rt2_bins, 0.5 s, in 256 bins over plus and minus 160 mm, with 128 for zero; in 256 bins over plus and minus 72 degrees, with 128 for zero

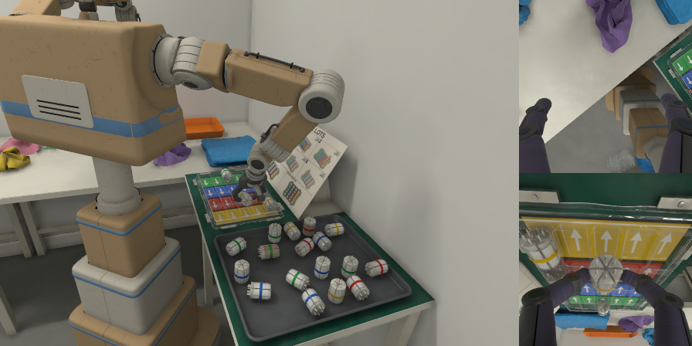R 224 -339 69, 37 30 -88, -64 77 0, 33, tips 0 -25 146, 0 25 146. L 413 229 373, 0 0 -100, 0 -100 0, 126, tips 0 75 146, 0 -74 147. Base. Camera -632 -662 634, 85 28 -45, 34 -94 5

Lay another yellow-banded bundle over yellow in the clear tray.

0 128 128 107 128 128 127 218 128 128 128 128 128 128 128 128 128 128 128 128 0 128 128 128 128 128 128 128 128 128
